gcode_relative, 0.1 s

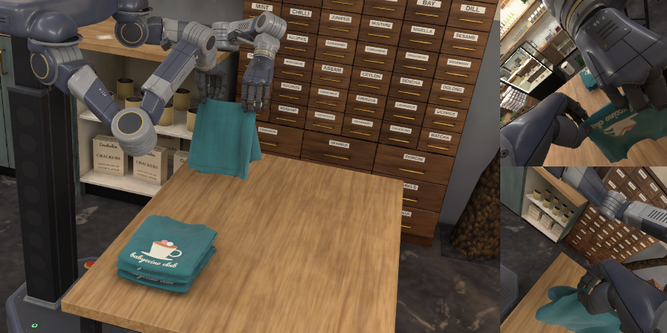R 397 29 1067, 0 2 -100, -2 100 2, 0, tips 15 44 121, 22 59 125, 4 60 123, -13 56 122, -27 58 109. L 529 32 1069, 0 -2 -100, -2 100 -2, 2, tips 16 -42 123, 22 -59 125, 4 -58 125, -12 -53 121, -28 -55 109. Base. Camera 897 -1461 1642, -20 87 -44, 96 27 9

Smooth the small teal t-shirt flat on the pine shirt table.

T2 G91 G1 X0.0 Y0.0 Z0.0 A0.0 B0.0 C0.0 S0.0
